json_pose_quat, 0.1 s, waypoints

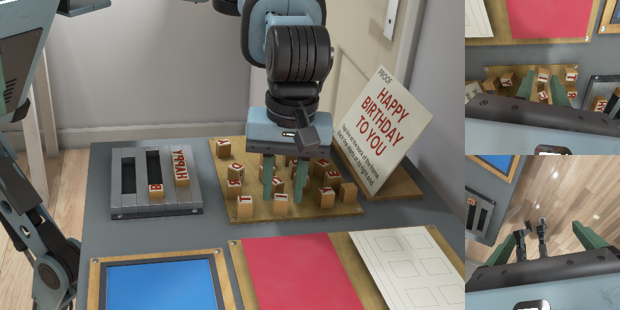R 387 -193 194, 0 0 -100, 0 -100 0, 110. L 630 133 35, -1 0 -100, -86 -52 1, 32. Base. Camera 963 -469 493, -50 71 -51, 81 59 4
{"right": {"position": [0.387, -0.193, 0.194], "rotation": [0.000, 1.000, 0.000, 0.000], "gripper": 0.110}, "left": {"position": [0.630, 0.133, 0.035], "rotation": [0.001, 0.871, -0.492, -0.005], "gripper": 0.032}, "base": [0.000, 0.000, 0.000]}

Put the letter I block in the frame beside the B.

{"right": {"position": [0.387, -0.192, 0.194]}, "left": {"position": [0.630, 0.132, 0.025], "rotation": [0.001, 0.869, -0.495, -0.004]}}
